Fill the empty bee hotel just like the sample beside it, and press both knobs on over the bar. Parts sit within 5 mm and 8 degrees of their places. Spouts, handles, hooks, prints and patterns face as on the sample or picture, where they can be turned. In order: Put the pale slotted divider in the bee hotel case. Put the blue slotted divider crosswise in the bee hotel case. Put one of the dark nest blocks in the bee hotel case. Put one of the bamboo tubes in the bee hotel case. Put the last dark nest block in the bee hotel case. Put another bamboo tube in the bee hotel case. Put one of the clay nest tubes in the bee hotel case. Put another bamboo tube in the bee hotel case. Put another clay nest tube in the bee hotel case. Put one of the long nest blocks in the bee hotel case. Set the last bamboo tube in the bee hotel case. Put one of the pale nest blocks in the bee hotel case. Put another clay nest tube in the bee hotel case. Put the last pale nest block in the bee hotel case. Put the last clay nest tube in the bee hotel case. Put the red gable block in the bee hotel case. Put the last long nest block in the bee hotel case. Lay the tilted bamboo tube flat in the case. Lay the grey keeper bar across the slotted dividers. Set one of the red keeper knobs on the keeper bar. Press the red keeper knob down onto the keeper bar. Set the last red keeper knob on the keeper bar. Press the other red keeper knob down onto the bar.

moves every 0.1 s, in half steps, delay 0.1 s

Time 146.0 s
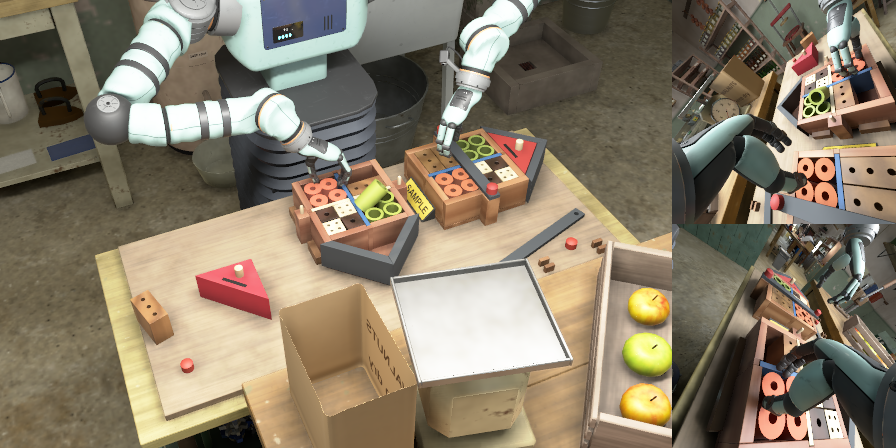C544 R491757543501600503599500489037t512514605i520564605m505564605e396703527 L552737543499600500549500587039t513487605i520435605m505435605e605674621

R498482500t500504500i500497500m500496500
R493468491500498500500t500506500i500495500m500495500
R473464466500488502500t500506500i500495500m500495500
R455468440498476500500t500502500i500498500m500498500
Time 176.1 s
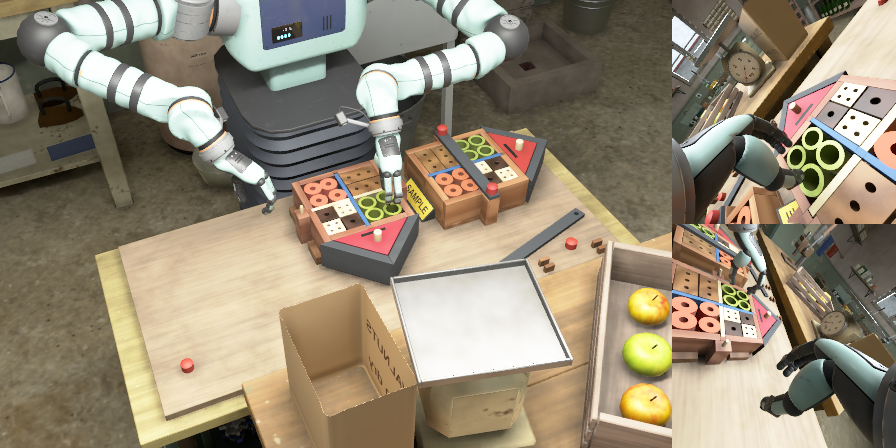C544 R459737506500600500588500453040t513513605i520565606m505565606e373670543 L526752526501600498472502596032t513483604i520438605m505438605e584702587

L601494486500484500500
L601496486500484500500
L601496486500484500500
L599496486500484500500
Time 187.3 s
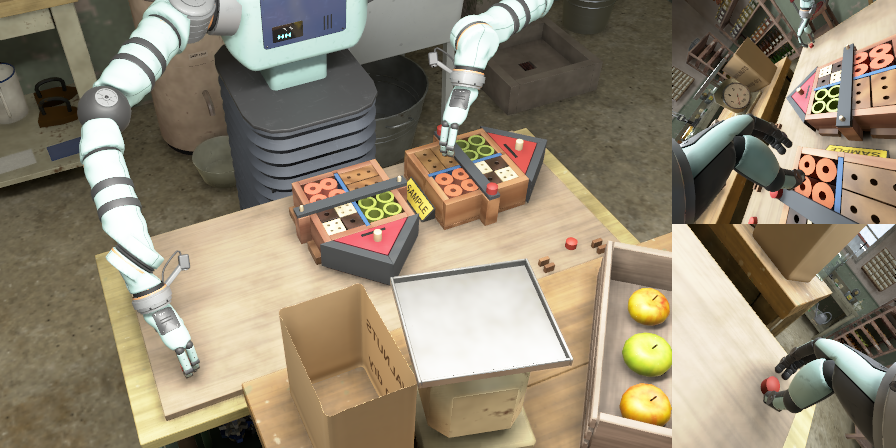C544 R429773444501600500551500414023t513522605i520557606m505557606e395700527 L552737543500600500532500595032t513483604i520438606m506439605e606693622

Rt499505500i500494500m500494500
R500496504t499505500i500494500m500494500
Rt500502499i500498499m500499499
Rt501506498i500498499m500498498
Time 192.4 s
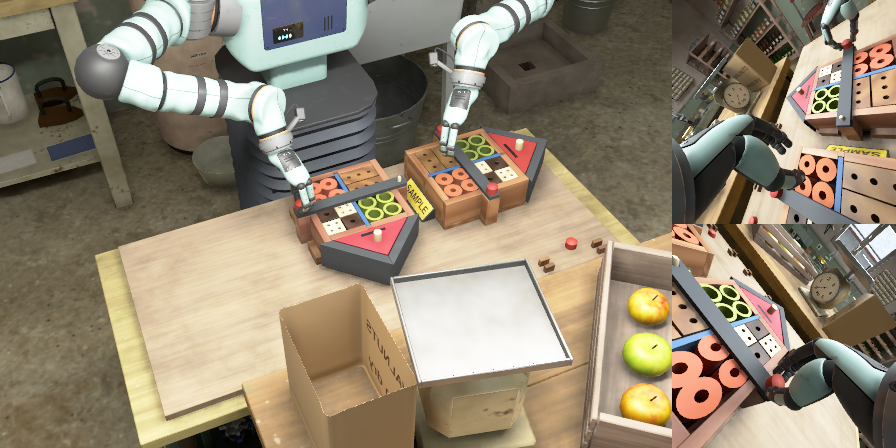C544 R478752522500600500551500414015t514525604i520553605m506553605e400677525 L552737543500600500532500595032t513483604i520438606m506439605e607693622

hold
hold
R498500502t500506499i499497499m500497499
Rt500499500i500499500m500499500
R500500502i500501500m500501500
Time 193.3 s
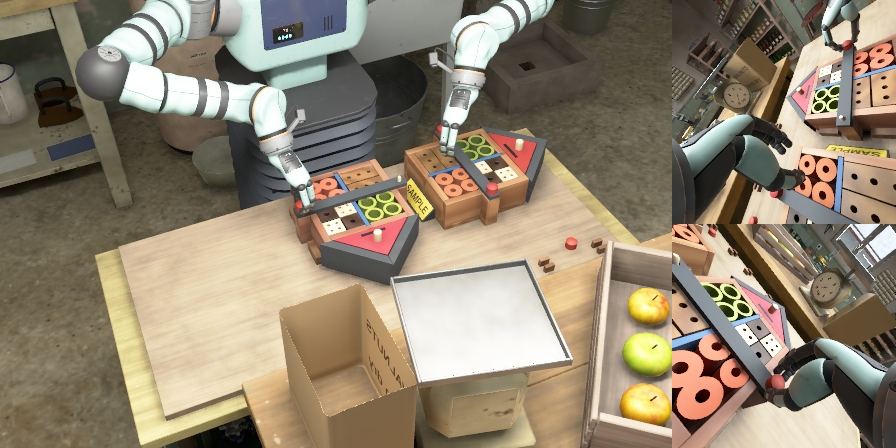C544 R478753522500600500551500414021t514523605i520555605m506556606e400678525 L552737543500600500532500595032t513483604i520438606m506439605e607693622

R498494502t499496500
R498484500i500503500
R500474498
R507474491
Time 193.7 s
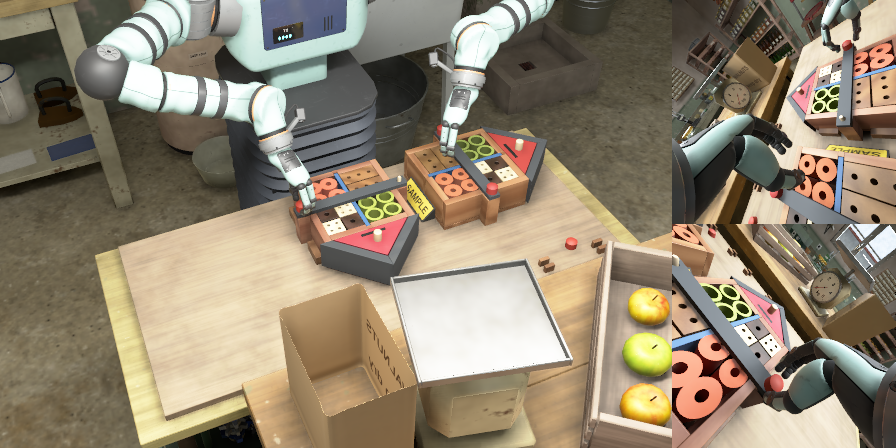C544 R478752521500600500551500414029t513519605i520560605m506561606e400677525 L552737543500600500532500595032t513483604i520438606m506439605e607693622

R511480483
R514492481
R511506487
R505510492
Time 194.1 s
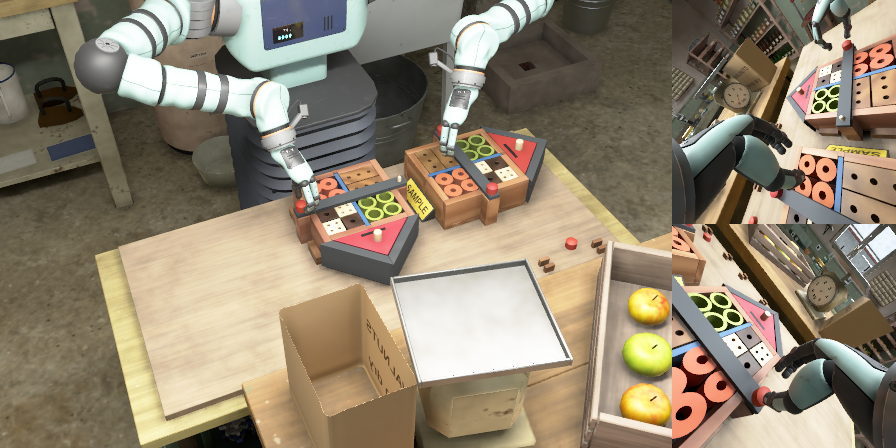C544 R480748518500600500551500414030t513518605i520560605m506561606e401675525 L552737543500600500532500595032t513483604i520438606m506439605e606693622

R500508498
R498510502
R498514502 L498498502
R498518500t499500500
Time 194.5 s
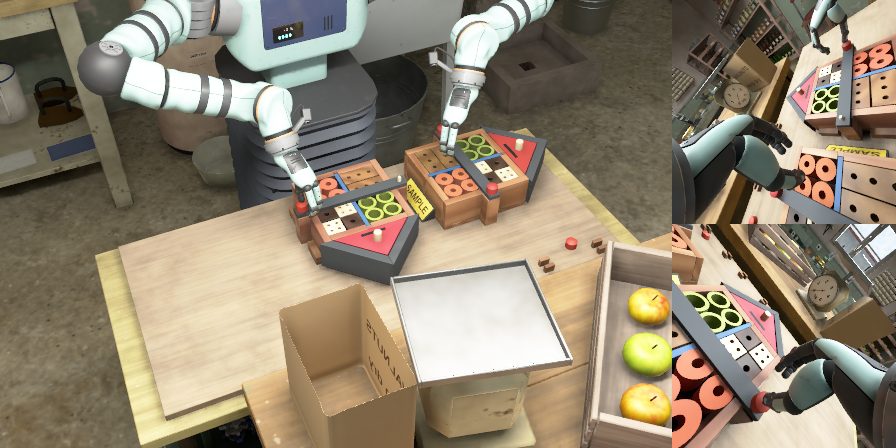C544 R481750517500600500551500414031t513518605i520560605m506561606e402676525 L552737543500600500532500595032t513483604i520438606m506439605e606693622

R498520500
R496524500t500501500
R496526500498502500500
hold
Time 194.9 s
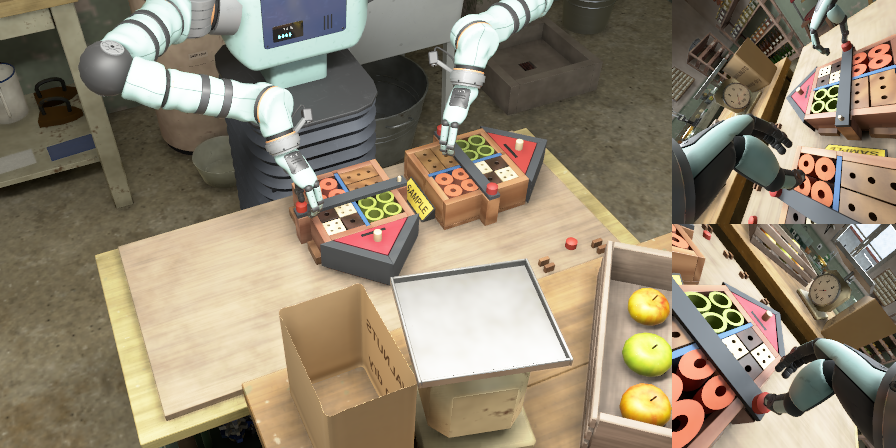C544 R482750517500600501551501414031t512518604i520560605m506561606e402676524 L552737543500600500532500595032t513483604i520438606m506439605e606693622

hold
R494516498
R494506498t502501502
R494494500
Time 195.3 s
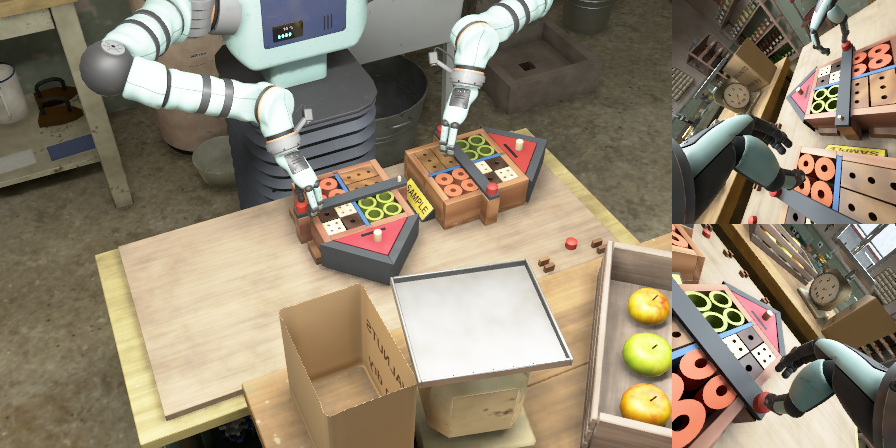C544 R481750517499600502550502414031t512518604i520560605m506561606e402676525 L552738543500600500532500595032t513483604i520438606m506439605e606693622

R494484505t501501501e496486504
R486484519
R482492529t500505500i500497500m499496500
R484508523t499507500i500494500m499494500
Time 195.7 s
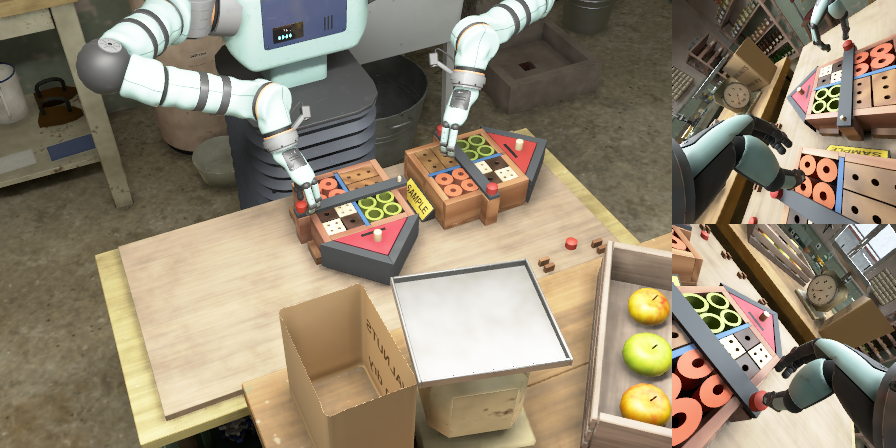C544 R480748518500600501550500413030t513518605i520560605m506561606e401674525 L552737542500600500532500595032t513483604i520438606m506439605e606693622

R493518511t499507500
R498520504t500507500i500494500m500494500
R498518502t500507500i500494500m500494500
Rt500502499i500494500m500494500
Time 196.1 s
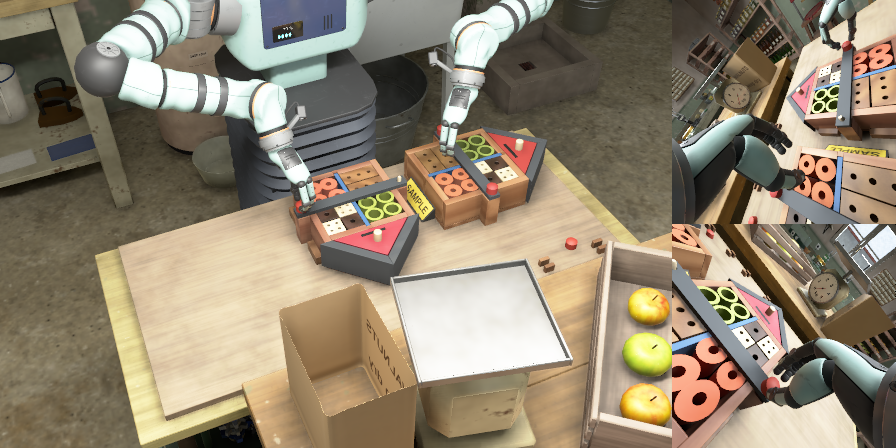C544 R478752521500600500550500413016t513525605i520554606m505554606e400677525 L552737543500600500532500595032t513483604i520438606m506439605e606693622

Rt500506498i499498499m500499499
R500502500t501509497i499497498m500498498
Ri499498499
hold
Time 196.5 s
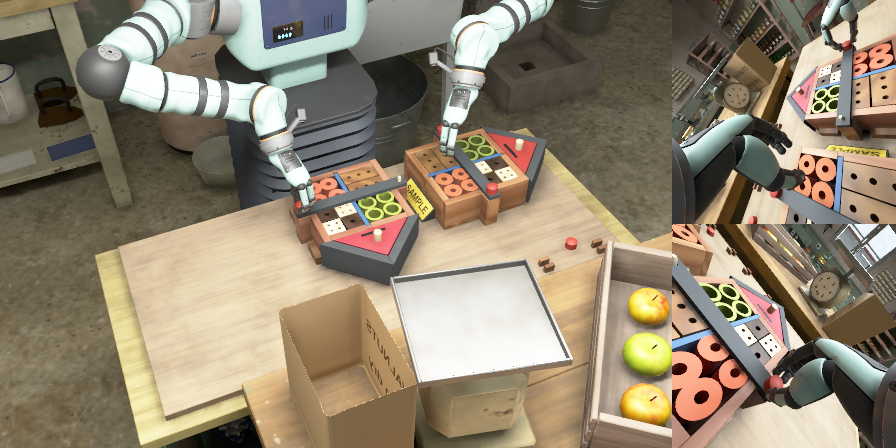C544 R478753522500600500550500413016t513524605i520553605m505553605e400678525 L552737543500600500532500595032t513483604i520438606m506439605e606693622

hold
R498498498
R500496498
R500494500
R500492500
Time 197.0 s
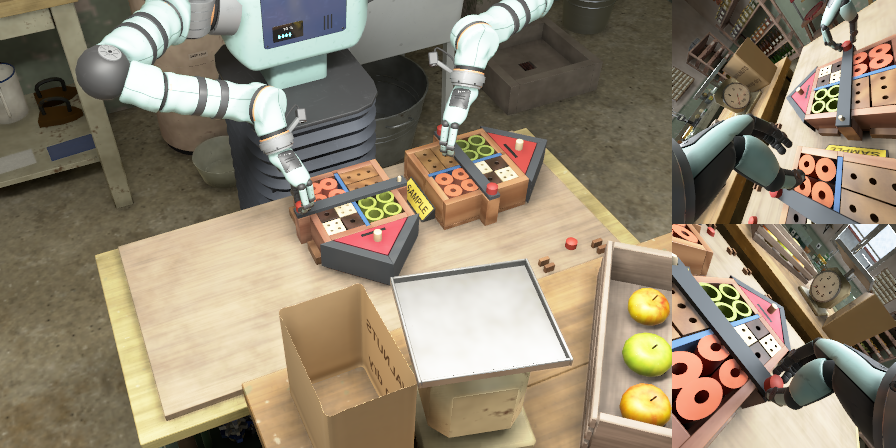C544 R478753522500600500550500413016t513524605i520553606m505553605e400677525 L552737543500600500532500595032t513483604i520438606m506439605e606693622

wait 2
Rt500507499m500499500
R500496500t500502500i500499500
Rt500499500i500501500m500501500
Ri500502500
Rt500499500i500503500m500503500
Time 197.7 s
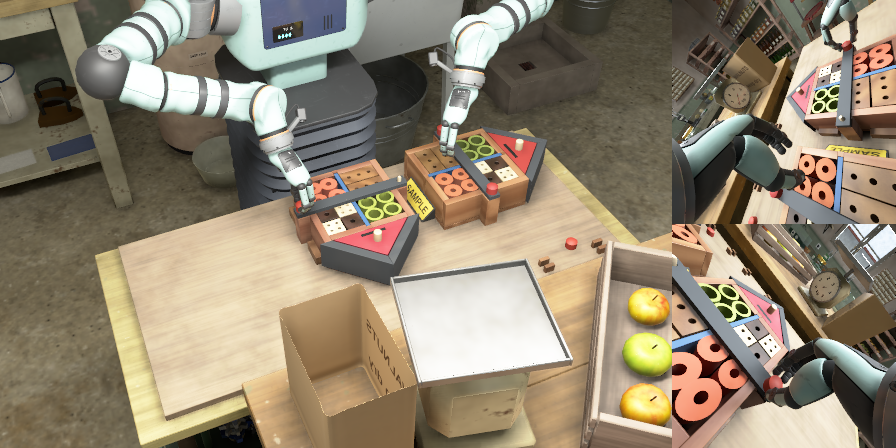C544 R478752521500600500550500413019t513522606i520553606m505553605e400677525 L552737543500600500532500595032t513483604i520438606m506439605e606693622

Rt500498500i500503500m500503500
Rt500495499i500506500m500506500
R498496502t500495499m500505500 L500496502
R498484502t500497499 L504486498
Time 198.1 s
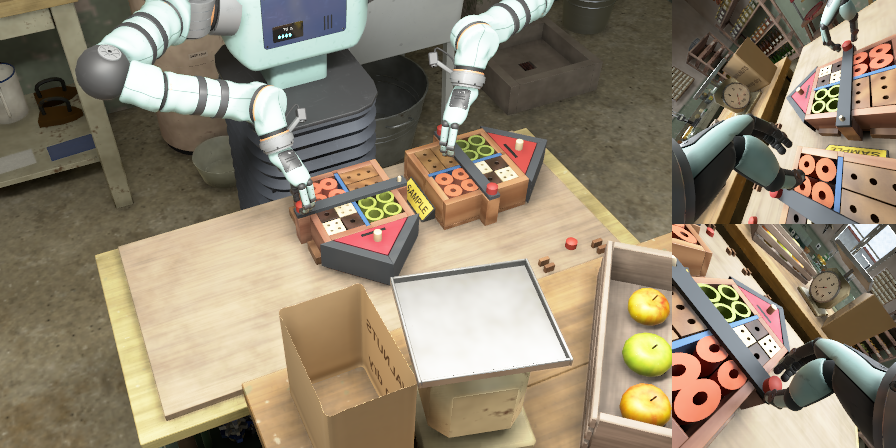C544 R478752521500600500550500413025t513520605i520557606m505557605e400677525 L552737543500600500532500595032t513483604i520438606m506439605e606693622

R498466500500498500500 L513474493500498500500
R490440495500492500500t500501500 L540474477500492500500
R481420488500484500500 L571482462500488500500
R470430479500476500500 L586488453500486500500
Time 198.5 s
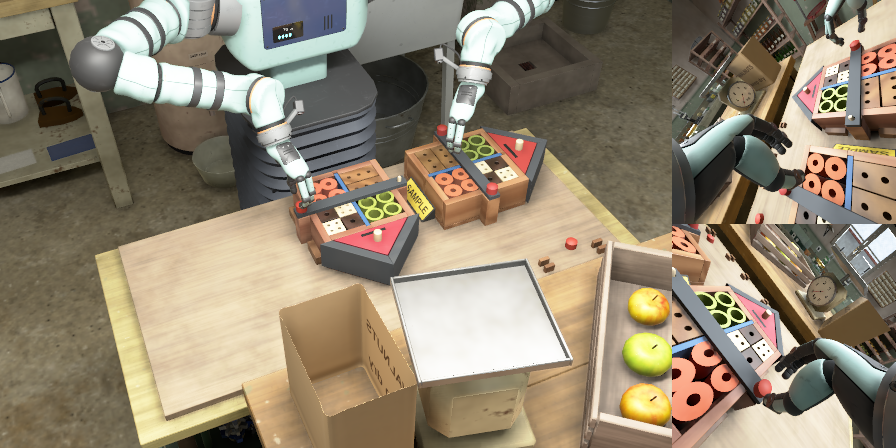C544 R477743520500600500554500416031t513517605i520561606m505560605e394669529 L559733539500600500528500596032t513483604i520438606m506439605e607690623

R458452471500468502500 L592492449500484500500
R455474464500464500500 L593494447498484500500
R455490464500464500500 L593498445498484498500
R455500466500464500500 L593506447500484498500
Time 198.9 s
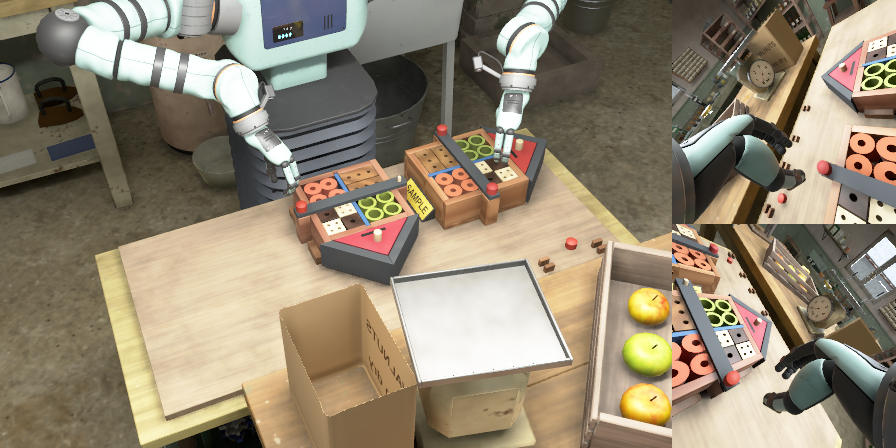C544 R468734513500600500572500431030t513518605i520561606m505560605e380666538 L579732527499600500517500599032t513483604i520438606m506439605e606691620

R455504466500464500500 L590516449500484498500
R464508473498470500500 L586532453498486498500
R475512482498478500500 L580548456498486498500
R487510491e500498500 L567568463498488498500
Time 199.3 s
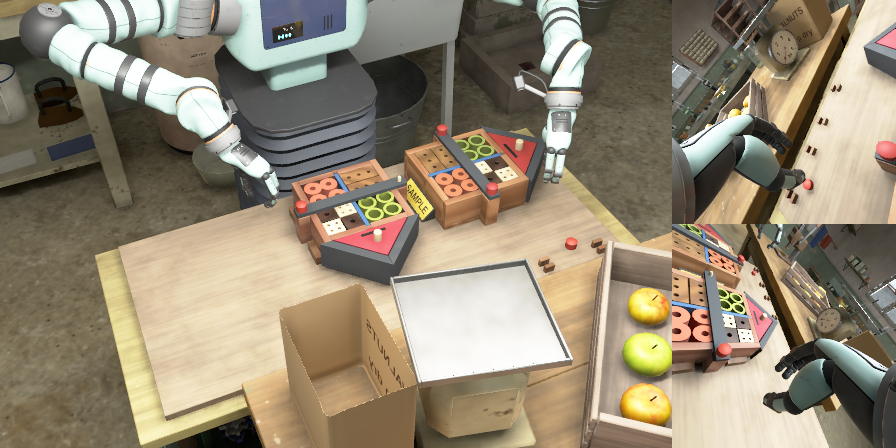C544 R460736506500600500586500450030t513518605i520561606m505560605e374667543 L599738516499600501506499600032t513483604i520438606m506439605e602697611

L552584472498490498500
L536594483
L521594490498496498500
R498496504500498500500 L510576497
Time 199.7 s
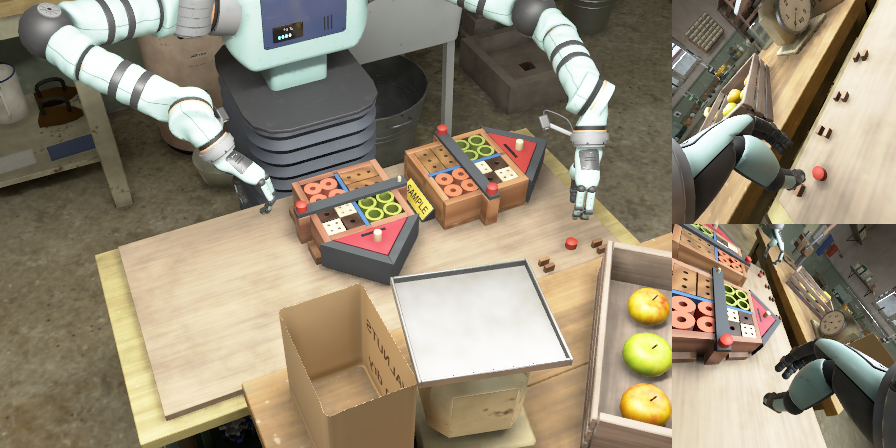C544 R459737505500600500588500452030t513518605i520561606m505560605e375667543 L609757510499600500500500600032t513483604i520438606m506439605e597707605

R498496502 L502550500
L498526502
L496508502
L498500502
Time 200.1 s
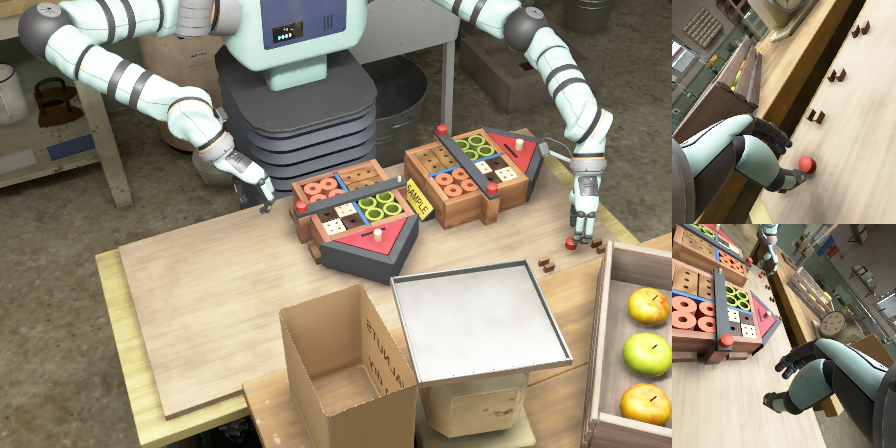C544 R459737505500600500588500453030t513518605i520561606m505560605e374667543 L610766510500600500500500600032t513483604i520438606m506439605e595711604

hold
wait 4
L498496504
hold
hold
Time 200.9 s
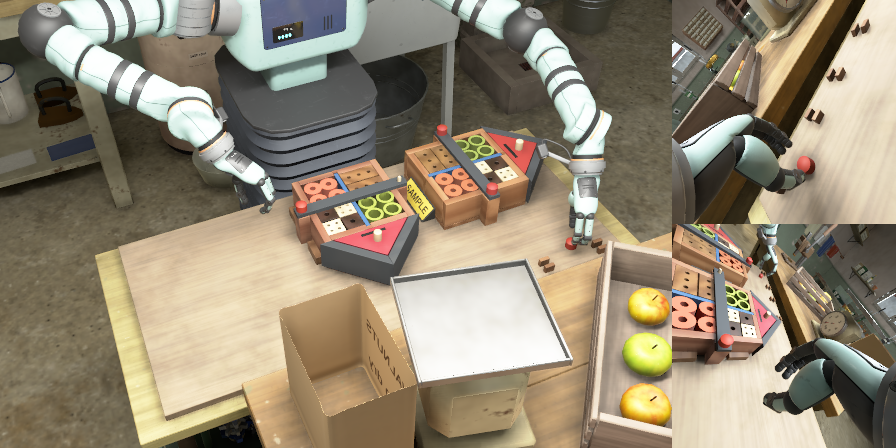C544 R459737505500600500588500453030t513518605i520561606m505560605e375667543 L610767510500600500499500600032t513483604i520438606m506439605e595711604

L498508504
L496520504t500497500i500504500m500503500
L496526504t500495500i500506500m500505500
L498524504i500506500m500505500
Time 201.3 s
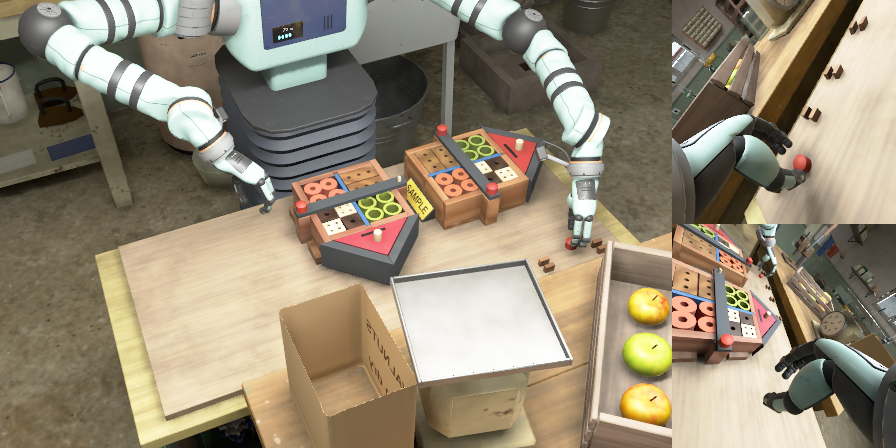C544 R459737505500600500588500453030t513518605i520561606m505560605e375667543 L609770510500600500499500600029t513482604i520440606m506440605e594713604

L500512502t500496500i500506500m500505500
L500502502t500496500i500506500m500505500
Lt500496500i500506500m500505500
Lt500501500i500501500m500505500
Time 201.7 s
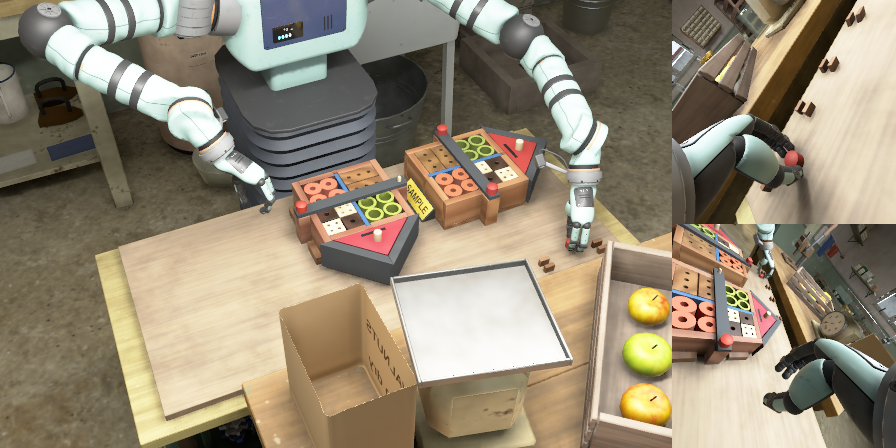C544 R459737505500600500588500453030t513518605i520561606m505560605e375667543 L609773510500600500499500600018t513478605i520447606m506446605e594714603

Lt500498499i500503499m500501499
Lt500493498i500504498m499502498
L498494502t501490498i499505499
L498480502i499504499
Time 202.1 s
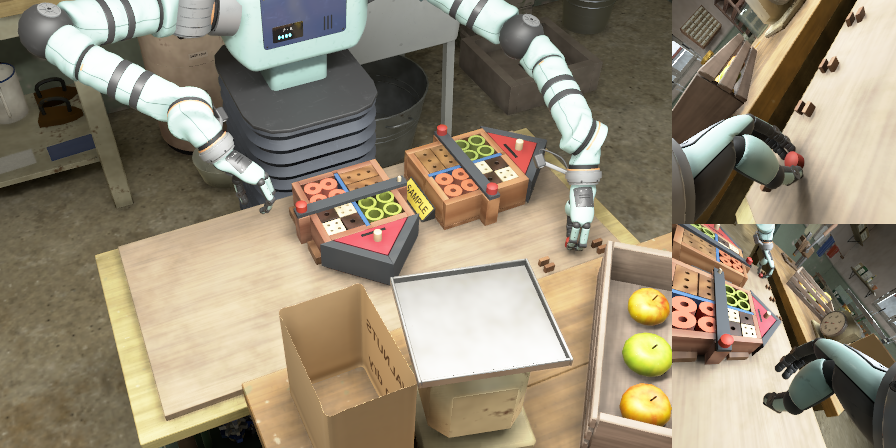C544 R459737505500600500588500453030t513518605i520561606m505560605e375667543 L609773510500600500499500600017t513478604i520449605m505448605e594714603

L498460504m500503499
L487432509i499505498e521462512
L473410512
L450412522t501491498i499506498
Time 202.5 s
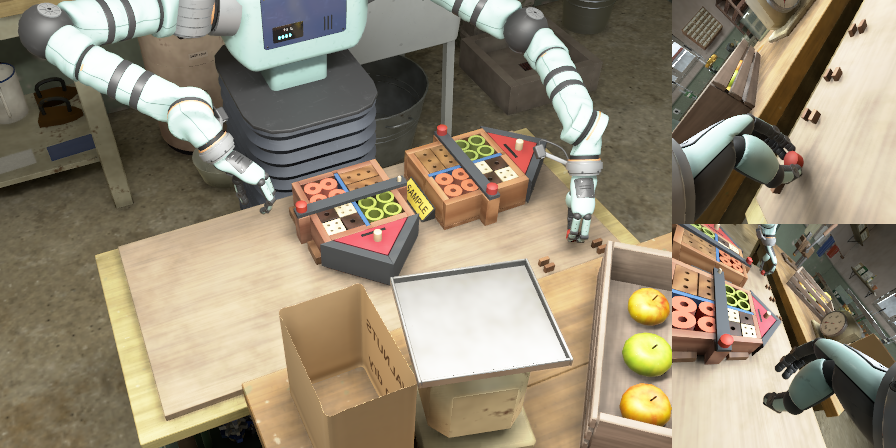C544 R459737505500600500588500453030t513518605i520561606m505560605e374667543 L608765510500600500499500600016t513476604i520448606m505448605e597710605

L427426530t501490497m500504499
L411446535t501489497
L403462538
R500498502 L398476540i499507498
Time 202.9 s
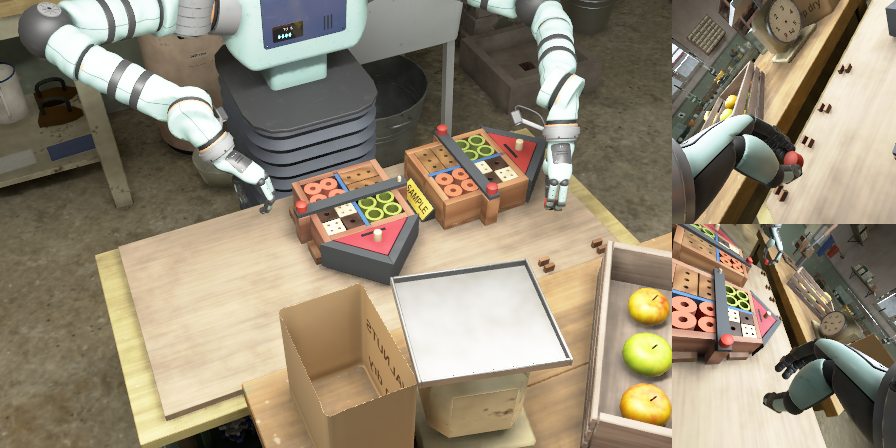C544 R459737505500600500588500453030t513518605i520561606m505560605e375667543 L591749517501600499499501600015t513476604i520448605m505448605e603699614

L396484540
L394490540
L394494542
L394496542
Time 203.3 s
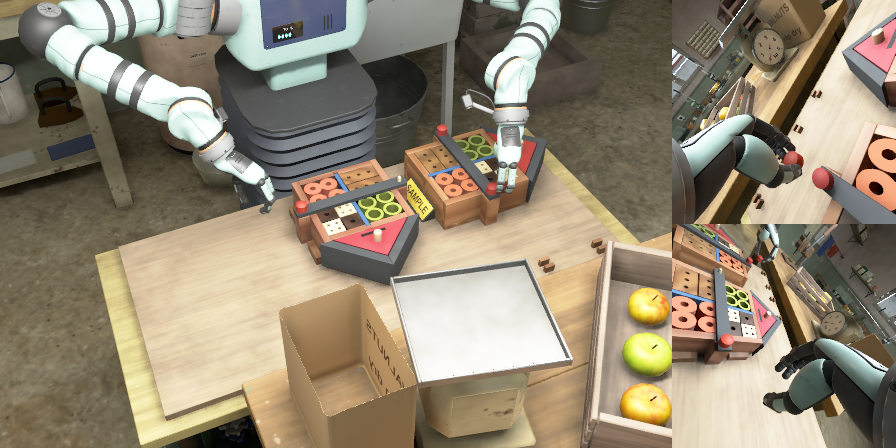C544 R459737505500600500588500453030t513518605i520561606m505560605e375667543 L569746525501600499499501600015t513476604i520448606m505448605e603699615

L394498540
L396500540
L396500540
L398502540
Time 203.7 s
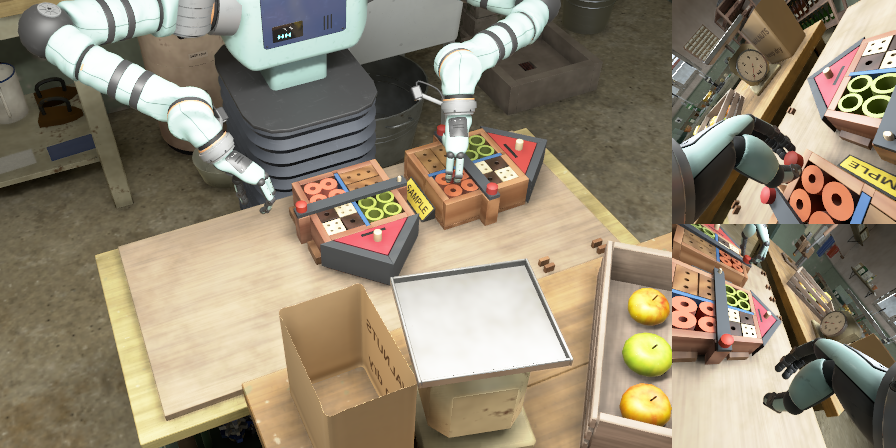C544 R459737505500600500588500453030t513518605i520561606m505560605e375667543 L546746534500600499499501600015t513476604i520448606m505448605e600701607

L407506537
L431508529
L456510519
L479508510
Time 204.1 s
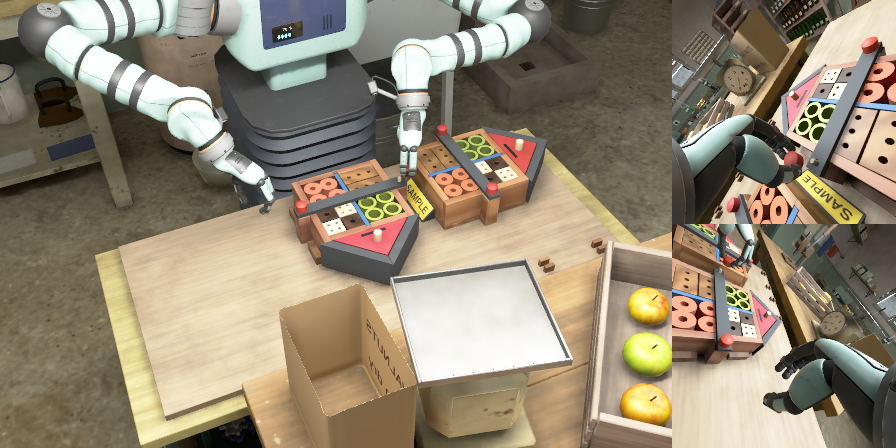C544 R459737505500600500588500453030t513518605i520561606m505560605e375667543 L528748540500600499499501600015t513476604i520448606m505448605e594705599

hold
hold
L502498502
hold
